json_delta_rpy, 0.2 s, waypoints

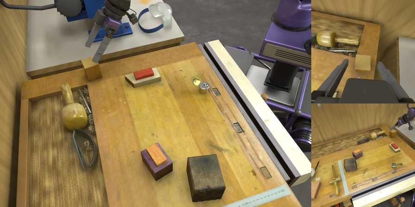R 571 560 106, 38 51 -77, 80 -60 0, 76. Camera 44 1041 649, 33 -54 -78, -88 -47 -5

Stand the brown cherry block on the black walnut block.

{"arm": {"position": {"x": 5.1, "y": -2.3, "z": -1.5}, "rotation": {"roll": 0.0, "pitch": -0.1, "yaw": 0.0}}}
